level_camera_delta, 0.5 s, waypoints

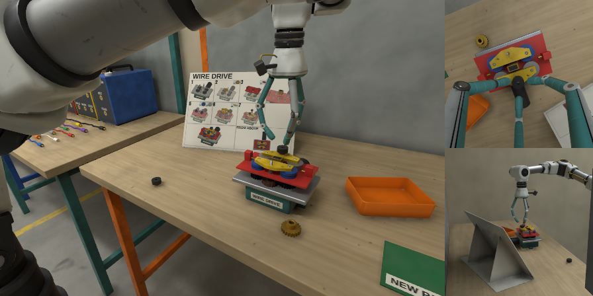R 138 227 535, 0 100 0, -10 0 100, 36, tips 0 -25 199, 21 12 200, -21 12 199. Base. Camera 1205, -2 42 90, 100 5 0

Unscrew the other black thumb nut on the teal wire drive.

R502526499500500500499t500501500i499500500m501500500 B500500500
